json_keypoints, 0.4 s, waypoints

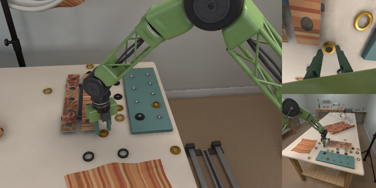R 900 -1 16, -1 0 -100, -64 -77 0, 38. Base. Camera 539 633 784, 25 -74 -62, -94 -34 4
{"arm": {"points": [900.8, -1.6, 135.9, 918.5, 21.2, 15.9, 881.5, -23.3, 15.9]}, "base": [0.0, 0.0, 0.000]}

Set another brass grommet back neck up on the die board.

{"arm": {"points": [900.9, -1.6, 125.6, 918.9, 21.5, 5.7, 881.6, -23.5, 5.6]}}
